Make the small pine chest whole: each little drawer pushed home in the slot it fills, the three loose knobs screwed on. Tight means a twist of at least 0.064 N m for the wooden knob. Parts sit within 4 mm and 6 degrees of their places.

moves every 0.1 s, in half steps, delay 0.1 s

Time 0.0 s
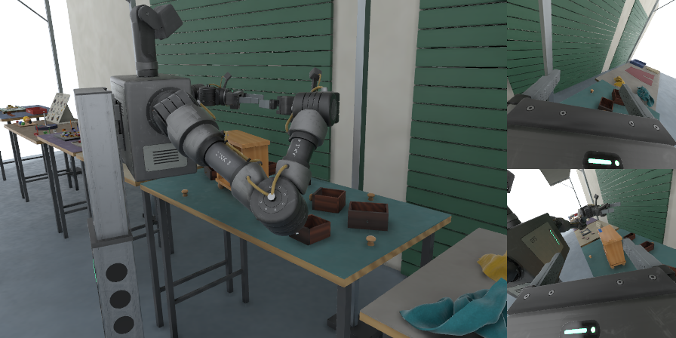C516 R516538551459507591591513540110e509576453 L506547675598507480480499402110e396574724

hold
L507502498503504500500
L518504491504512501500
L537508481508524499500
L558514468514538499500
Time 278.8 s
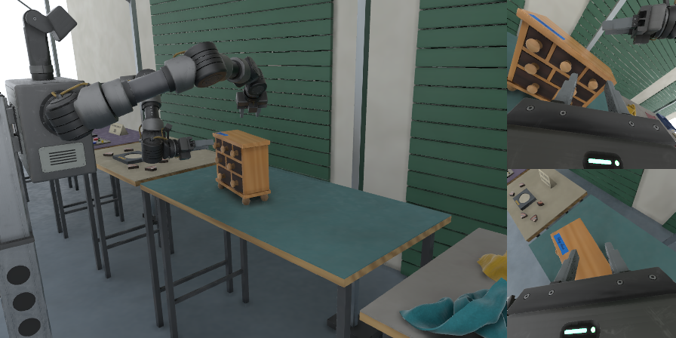C516 R494561662490564576599500513050e465508554 L457583637589503545542458420050e398530665

hold
hold
hold
hold
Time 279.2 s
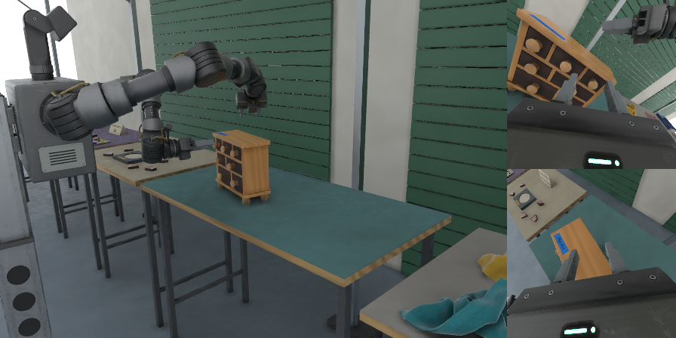C516 R494561662490564576599500513050e465508554 L457583637589503545542458420050e398530665

hold
hold
hold
hold
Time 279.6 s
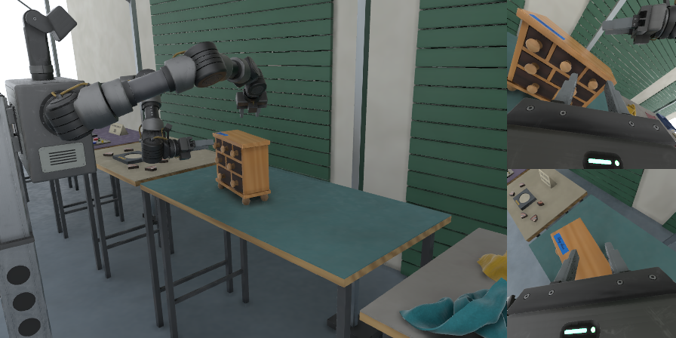C516 R494561662490564576599500513050e465508554 L457583637589503545542458420050e398530665

done
